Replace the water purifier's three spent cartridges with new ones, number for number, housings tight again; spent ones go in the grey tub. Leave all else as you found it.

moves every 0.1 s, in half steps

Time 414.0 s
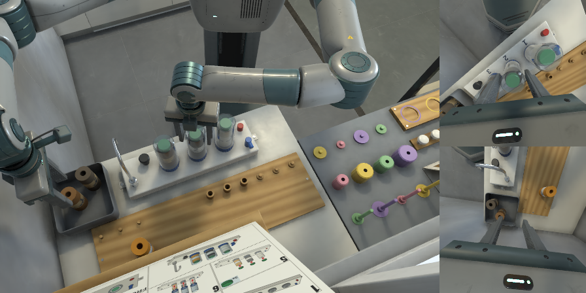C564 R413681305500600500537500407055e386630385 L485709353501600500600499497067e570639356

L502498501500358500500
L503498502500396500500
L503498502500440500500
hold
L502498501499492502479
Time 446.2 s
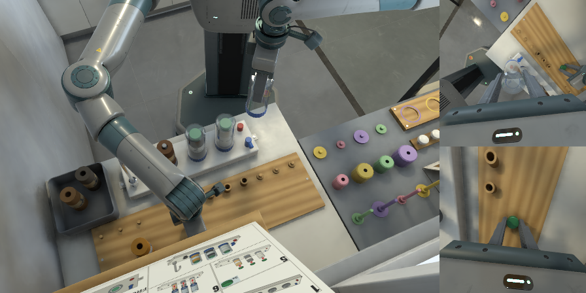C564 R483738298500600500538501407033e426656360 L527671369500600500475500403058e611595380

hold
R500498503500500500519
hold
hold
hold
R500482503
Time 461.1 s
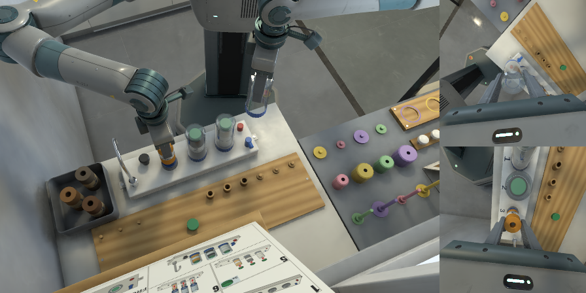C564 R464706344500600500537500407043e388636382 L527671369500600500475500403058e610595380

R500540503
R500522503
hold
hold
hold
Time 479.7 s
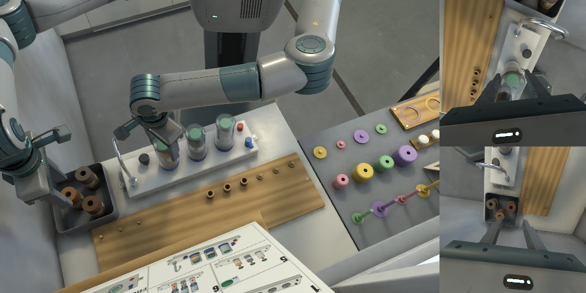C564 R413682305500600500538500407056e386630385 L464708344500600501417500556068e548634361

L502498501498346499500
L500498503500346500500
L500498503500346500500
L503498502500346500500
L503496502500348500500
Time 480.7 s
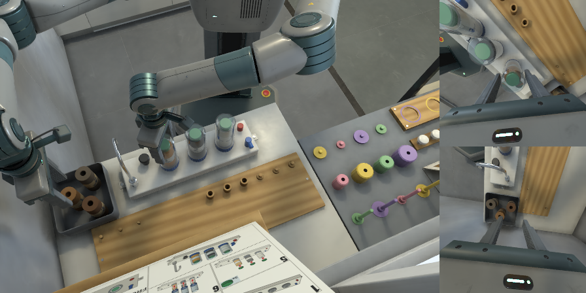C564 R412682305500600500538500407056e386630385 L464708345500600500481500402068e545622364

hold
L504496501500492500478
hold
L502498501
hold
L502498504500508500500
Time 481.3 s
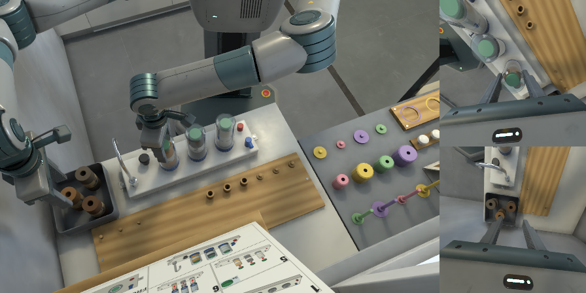C564 R413682305500600500538500407056e386630385 L464708344500600500488500401057e545621365

L502498504500546500500
L502498504500592500500
L502498504500628500500
L502498501500646500500
L502498501500652500500
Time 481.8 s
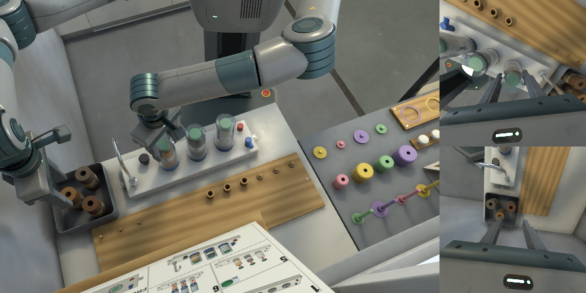C564 R413682305500600500538500407056e386630385 L464708345500600500436500423057e546625363

L502498501500654500500
L502498501500654500500
L502498501500654500500
L500498503500652500500
L499498502500652500500
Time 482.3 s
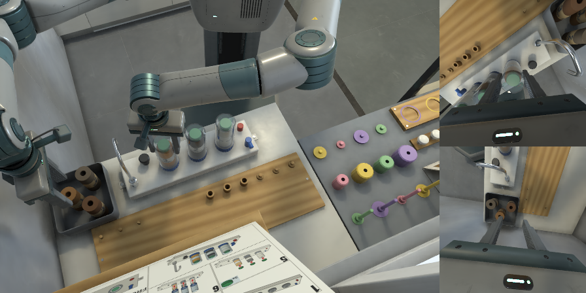C564 R413682305500600500538500407056e386630385 L464708345500600500401500517057e547631361

L499498502500654500500
L499498502500654500500
L499498502500654500500
L499498502500654500500
L499498502500654500500
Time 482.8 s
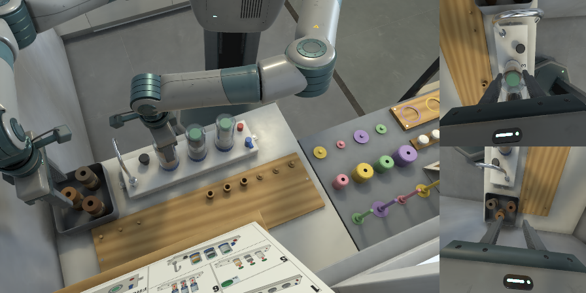C564 R413682305500600500538500407056e386630385 L464708344500600500464500593057e548636360

L498498503500654500500
L498498503500654500500
L498498503500654500500
L499498504500654500500
L499498504500654500500
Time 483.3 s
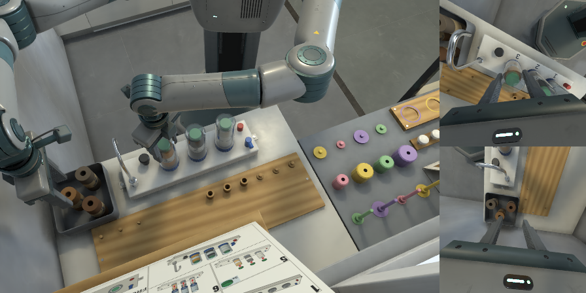C564 R413682305500600500538500407056e386630385 L464709344500600500563500578057e548640359

L499498504500654500500
L499498504500654500500
L499498504500654500500
L499498504500654500500
L499498504500654500500
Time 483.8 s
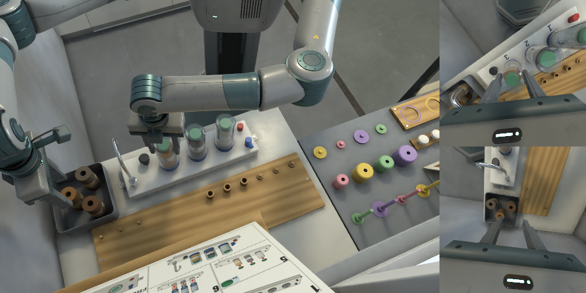C564 R412682305500600500538500407056e386630385 L464709344500600500599500485057e548642359

L501498506500654500500
L501498506500654500500
L501498506500646500500
L502498504500608500500
L502498504500564500500
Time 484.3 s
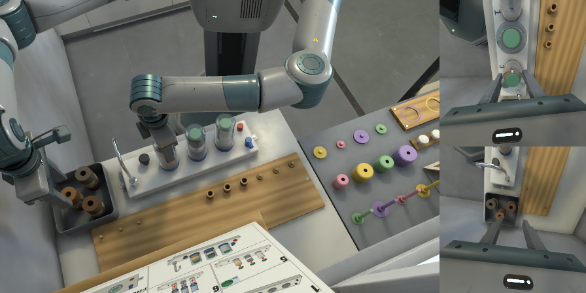C564 R412682305500600500538500407056e386630385 L464709344500600500542500409057e548644359

hold
hold
hold
hold
L502498504500454500510
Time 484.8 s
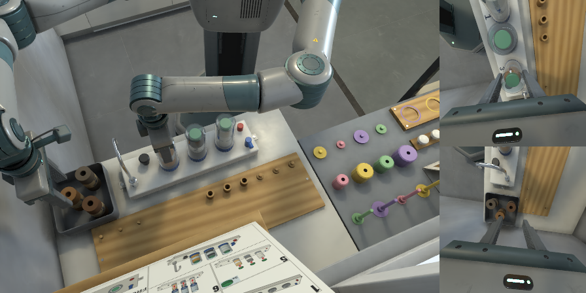C564 R413682305500600500538500407056e386630385 L464709344500600500531500405057e548644359

L502498504500406500500
L502498504500368500500
L502498501500352500500
L502498501500348500500
L502498501500346500500
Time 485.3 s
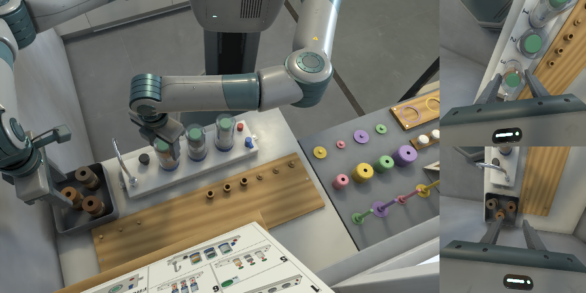C564 R413682305500600500538500407056e386630385 L464709345500600500589500454067e548643359

L503496502500346500500
L503496502500346500500e498484503
L502498501500346500500
L502498501500346500500
L500498503500346500500
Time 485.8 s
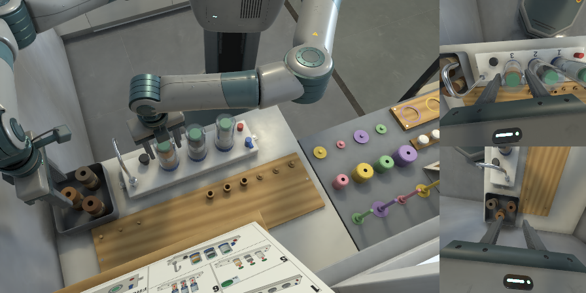C564 R413682305500600500538500407056e386630385 L464709345501600500584499554067e548640359

L502498501499348502500
L503498502499348502500
L503496502499346502500
L503496502500346500500
L502498501500346500500
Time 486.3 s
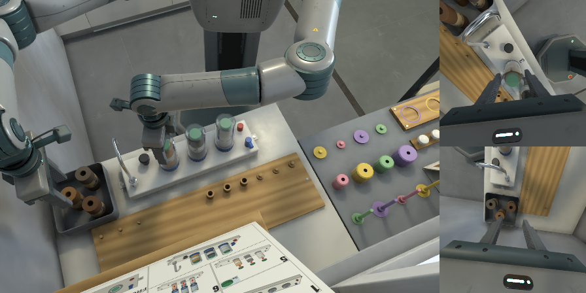C564 R413682305500600500538500407056e386630385 L464709345500600500496500600067e548637360

L502498501500346500500
L500498503500346500500
L503498502500346500500
L503498502499346502500
L503498502499346502500
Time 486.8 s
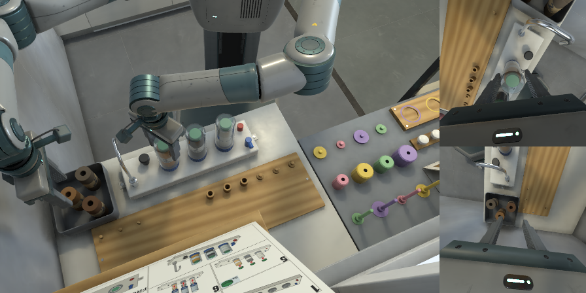C564 R413682305500600500538500407056e386630385 L464709345500600500412500547067e547634361

L502498501500346500500
L500498503500348500500
L500498503500348500500e487472510
L502498501500346500500
L503496502500346500500
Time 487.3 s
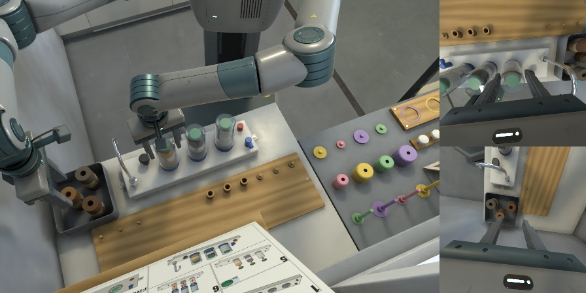C564 R413682305500600500538500407056e386630385 L464709344500600500415500448067e546628362

L503496502500346500500
L503496502500354500500
L502498504500392500500
hold
hold
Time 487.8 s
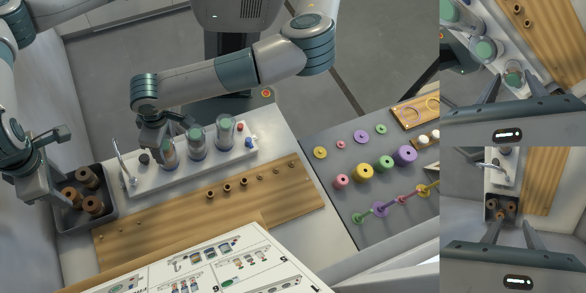C564 R412682305500600500538500407056e386630385 L464709345500600500484500401067e545623364

L502498501500492500479
hold
hold
hold
L503498502500508500500
L503498502500546500500
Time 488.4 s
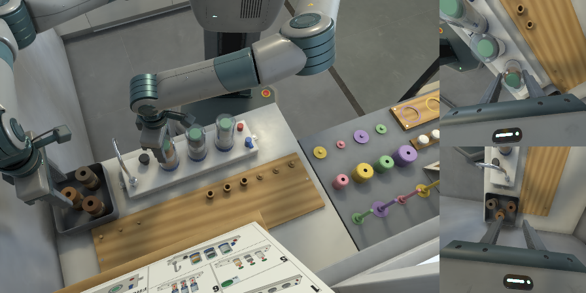C564 R413682305500600500538500407056e386630385 L464709344500600500487500401057e545623364

L503498502500592500500
L503498502500628500500
L503498502500646500500
L503498502500652500500
L502498501500652500500
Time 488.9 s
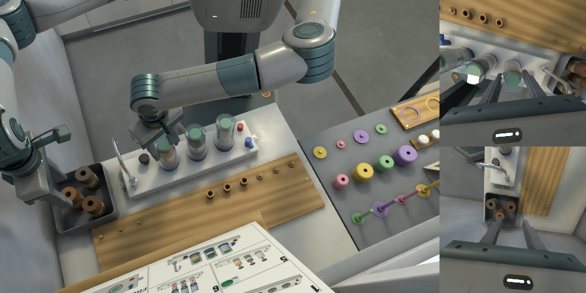C564 R412682305500600500538500407056e386630385 L464709345500600500421500438057e547628362

L502498501500654500500
L502498501500654500500
L500498500500654500500
L500498500500654500500
L500498500500654500500
